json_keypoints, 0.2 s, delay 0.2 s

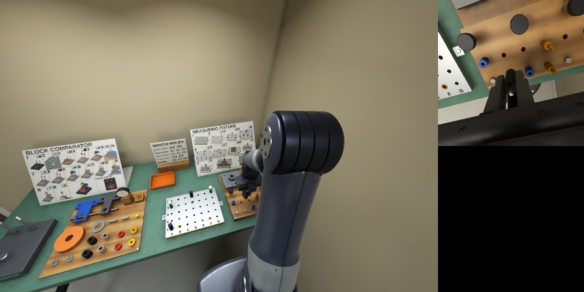R 389 -102 94, 0 0 -100, 0 -100 0, 17. Base. Camera 24 131 706, 76 -20 -61, -25 -97 0
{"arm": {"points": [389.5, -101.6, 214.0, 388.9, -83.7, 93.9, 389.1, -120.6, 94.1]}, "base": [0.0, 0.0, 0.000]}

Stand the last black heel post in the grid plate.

{"arm": {"points": [375.9, -9.5, 195.1, 375.6, 0.7, 75.2, 375.7, -19.3, 75.1]}, "base": [0.1, 0.1, 0.000]}
